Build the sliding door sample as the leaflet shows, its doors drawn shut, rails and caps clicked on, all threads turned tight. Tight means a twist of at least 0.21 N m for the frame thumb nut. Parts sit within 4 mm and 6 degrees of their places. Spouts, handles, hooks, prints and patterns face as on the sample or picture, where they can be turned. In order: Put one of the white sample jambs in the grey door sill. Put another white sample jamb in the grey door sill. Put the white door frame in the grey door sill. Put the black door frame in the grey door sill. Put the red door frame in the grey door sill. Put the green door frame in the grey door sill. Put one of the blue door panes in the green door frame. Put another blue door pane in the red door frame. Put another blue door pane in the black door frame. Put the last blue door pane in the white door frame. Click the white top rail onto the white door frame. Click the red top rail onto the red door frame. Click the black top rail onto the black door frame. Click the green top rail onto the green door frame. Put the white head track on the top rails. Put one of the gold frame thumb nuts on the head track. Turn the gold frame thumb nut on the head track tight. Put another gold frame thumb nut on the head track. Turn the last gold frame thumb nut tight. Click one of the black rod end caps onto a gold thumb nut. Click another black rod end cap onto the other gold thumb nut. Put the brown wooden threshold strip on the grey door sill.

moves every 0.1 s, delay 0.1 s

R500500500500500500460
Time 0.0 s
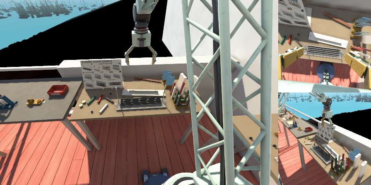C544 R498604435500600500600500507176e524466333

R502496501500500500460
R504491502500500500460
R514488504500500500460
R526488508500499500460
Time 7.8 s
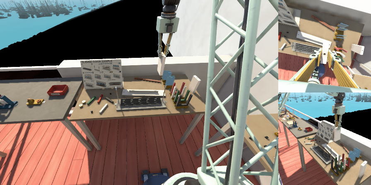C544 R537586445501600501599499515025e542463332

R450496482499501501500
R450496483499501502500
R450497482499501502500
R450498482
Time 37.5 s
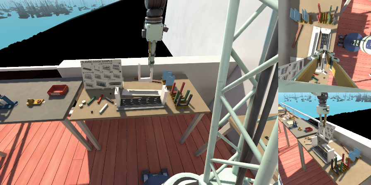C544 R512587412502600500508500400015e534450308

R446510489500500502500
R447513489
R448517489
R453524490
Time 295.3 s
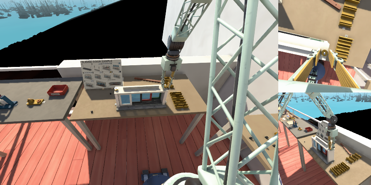C544 R551639418500600500597500523039e549467338

R501500500500461500500
R500500500500462500500
R500500500500462500500
R500500500500461500500
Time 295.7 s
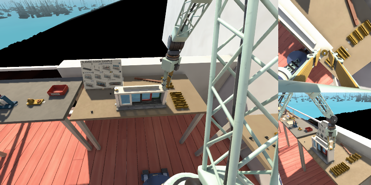C544 R551638418500600500567500574038e549467338

R500500500500461500500
R500500500500461500500
R500500500500461500500
R500500500500462500500
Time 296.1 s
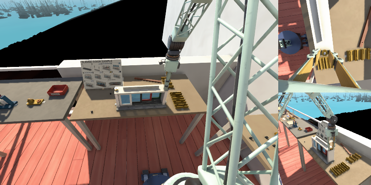C544 R551639418500600500512500599038e549467338

R500500500500462500500
R500500500500461500500
R500500500500461500500
R500500500500462500500
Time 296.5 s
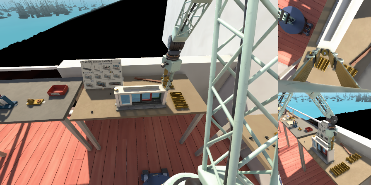C544 R551639418500600500454500589038e549467338

R500500500500462500500
R500500500500461500500
R500500500500461500500
R500500500500470500500
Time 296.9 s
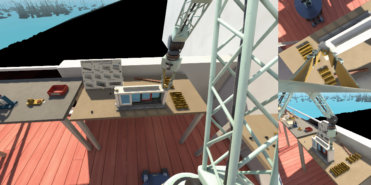C544 R551639418500600500412500547038e549467338

R500500500500486500500
hold
hold
R500500500500501500461
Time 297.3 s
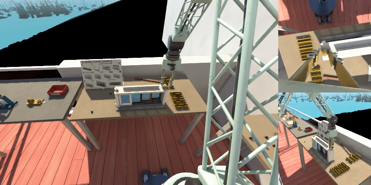C544 R551639418500600500402500521038e549467338

hold
hold
hold
R500500500
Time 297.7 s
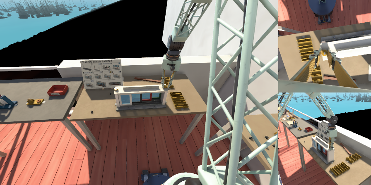C544 R551639418500600500402500522027e549467338

hold
R500500500500509500500
R500500500500525500500
R500500500500536500500
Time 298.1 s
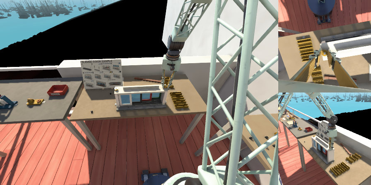C544 R551639418500600500404500527026e549467338

R500500500500539500500
R500500500500539500500
R500500500500538500500
R500500500500538500500
